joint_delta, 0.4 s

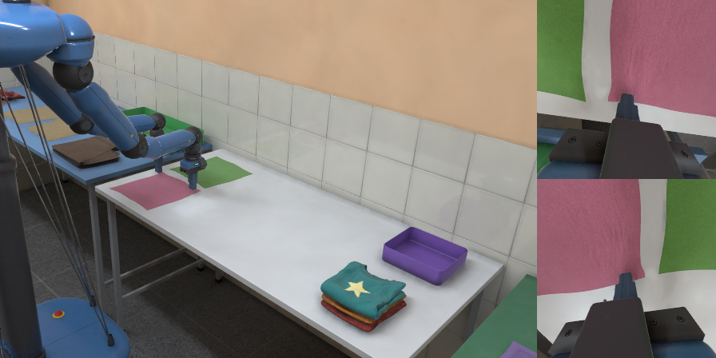R joints -11 31 57 0 -88 -80, 603 -111 28, 0 0 -100, 100 2 0, 0. L joints -10 29 60 0 -89 -79, 598 124 28, -1 0 -100, -100 -1 1, 0. Torso joints 708. Base. Camera -638 -1684 953, 67 62 -40, 69 -72 5

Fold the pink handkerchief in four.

R496495501497501505542 L489492509496502512540 B500500500
